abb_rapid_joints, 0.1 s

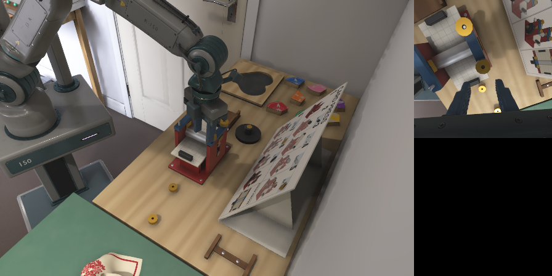R joints -54 33 -22 84 13 66 115, 498 353 183, 0 -1 -100, 100 7 0, 40. Torso joints 470. Base. Camera 963 11 753, -56 42 -71, 58 82 3
MoveAbsJ [-53.6,33.3,-22.0,83.8,12.7,65.8,115.5], vmax, fine, tool0;
g_MoveTo 39.7;
Set_torso [470.4];
Set_base [0.0,0.0,0.0];

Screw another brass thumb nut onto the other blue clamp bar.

MoveAbsJ [-46.2,31.4,-17.3,89.5,9.6,60.9,89.9], vmax, fine, tool0;
